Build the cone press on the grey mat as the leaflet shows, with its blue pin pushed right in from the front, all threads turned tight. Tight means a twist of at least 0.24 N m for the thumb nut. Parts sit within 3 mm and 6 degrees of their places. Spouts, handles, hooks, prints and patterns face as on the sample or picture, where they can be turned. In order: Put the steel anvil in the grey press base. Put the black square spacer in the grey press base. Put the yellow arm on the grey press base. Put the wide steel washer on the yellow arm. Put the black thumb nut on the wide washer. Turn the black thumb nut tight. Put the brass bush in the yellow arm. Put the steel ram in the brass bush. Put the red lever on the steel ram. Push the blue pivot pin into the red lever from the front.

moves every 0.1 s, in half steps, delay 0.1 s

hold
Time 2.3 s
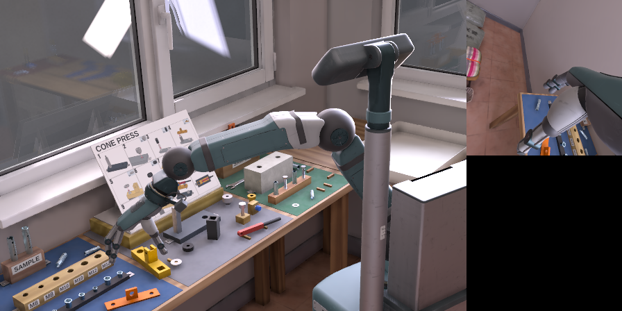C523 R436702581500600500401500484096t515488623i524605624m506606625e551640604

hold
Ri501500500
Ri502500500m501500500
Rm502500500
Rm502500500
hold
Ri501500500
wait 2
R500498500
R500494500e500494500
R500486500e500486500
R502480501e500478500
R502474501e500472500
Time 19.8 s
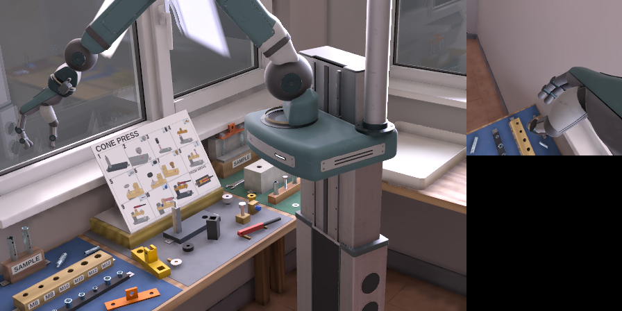C523 R378647622497599485401499517042t515518625i523575626m506576625e481545631

R506538607499522502500
R509538606499522502500
R513540606500522500500
R517540604500522500500
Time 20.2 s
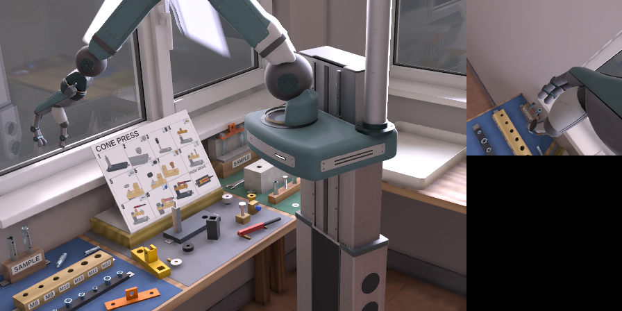C523 R379657647493599485406499535042t515518625i523575626m506576625e477549640

R519540603499522502500
R525542602499522502500
R529544602500520500500
R532542601500520500500
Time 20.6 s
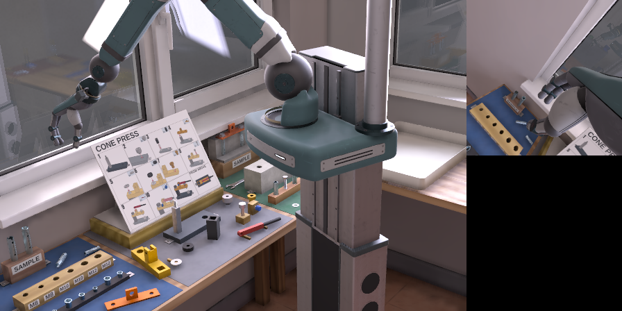C523 R382665666490598485412499548042t515518625i523575626m506576625e475551647

R534542598499522502500
R538544595499522502500
R543546594500522500500
R546546593500522500500
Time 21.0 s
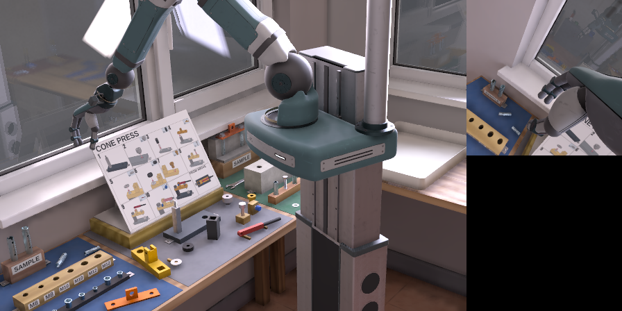C523 R389674686487598485421499562042t515518625i523575626m506576625e473556656

R547546591499522502500
R551548589499522502500
R554548586500520500500
R558548584500520500500
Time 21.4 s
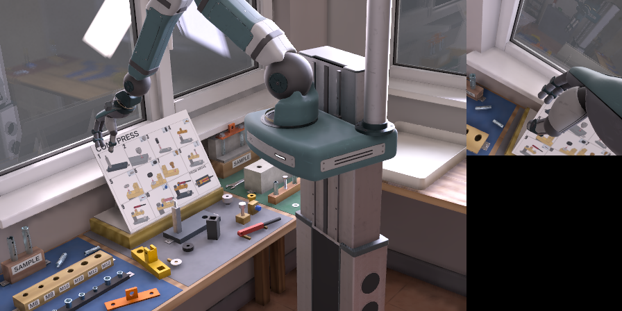C523 R400686708484598487434499575042t515518625i523575626m506576625e473564670

R562548581499522502500
R563550580499522502500
R565552576499520502500
R569552574500520500500
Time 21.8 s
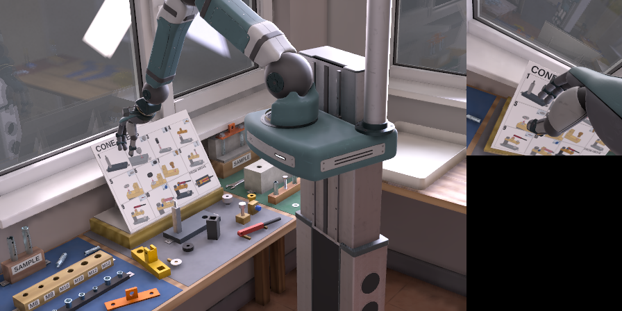C523 R413697725481598488447500585042t515518625i523575626m506576625e475571681

R570552572501520503500
R572552568501522503500
R574552565499520502500
R570550558500518500500
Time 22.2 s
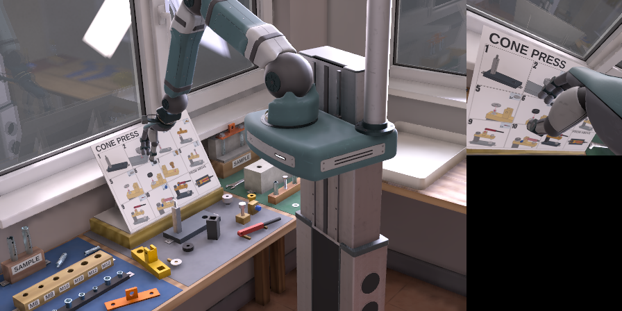C523 R428708740478597491461499592042t515518625i523575626m506576625e479580691

R545532537500512500500
R517510514
hold
hold
